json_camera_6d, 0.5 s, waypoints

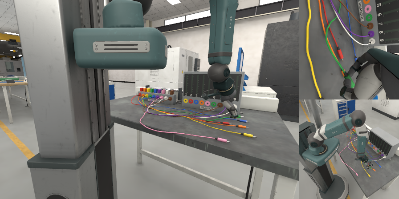R 385 84 617, 41 90 -16, 40 -3 92, 1, tips 18 35 106, 19 57 107, 6 45 63. Base. Camera 260, 0 -98 -20
{"arm": {"position": [0.385, 0.084, 0.617], "rotation": [-0.817, 0.441, 0.371, 0.402, -0.026, 0.915], "gripper": 0.001, "thumb": [0.018, 0.035, 0.106], "index": [0.019, 0.057, 0.107], "middle": [0.006, 0.045, 0.063]}, "base": [0.000, 0.000, 0.000]}

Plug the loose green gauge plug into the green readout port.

{"arm": {"position": [0.324, 0.071, 0.645], "rotation": [-0.834, 0.525, -0.171, -0.051, 0.236, 0.970], "gripper": 0.000, "thumb": [0.019, 0.039, 0.104], "index": [0.020, 0.054, 0.105], "middle": [0.006, 0.044, 0.063]}, "base": [0.000, 0.000, 0.001]}
